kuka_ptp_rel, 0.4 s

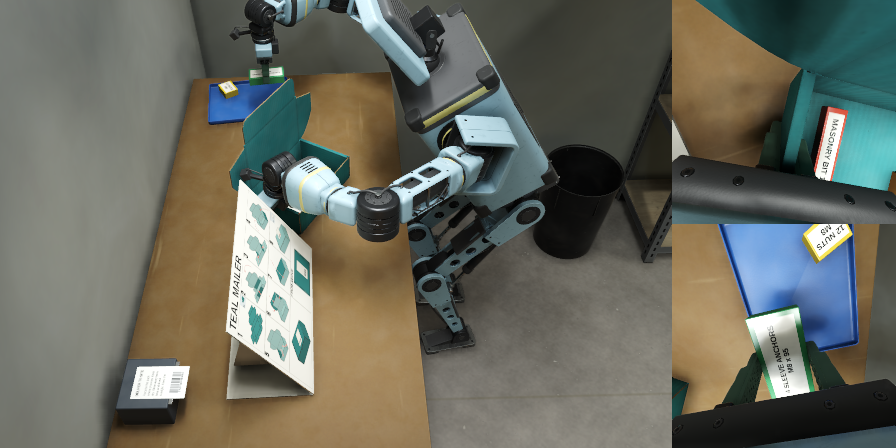R joints 140 51 -96 89 -80 97 -140, 560 -322 131, 4 0 -100, -2 -100 0, 54. L joints 133 41 -105 97 -87 65 -163, 594 180 21, 23 -20 -95, -62 -78 1, 9. Torso joints 340. Base. Camera 524 1439 1323, -6 -68 -74, -99 13 -4

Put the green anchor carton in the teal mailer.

R: PTP_REL {A1 0.01, A2 0.02, A3 0.00, A4 0.06, A5 0.00, A6 0.00, A7 0.03}
R: GRIP(51.1)
L: PTP_REL {A1 0.48, A2 -3.73, A3 -0.19, A4 -2.32, A5 -1.43, A6 1.00, A7 10.00}
L: GRIP(4.2)
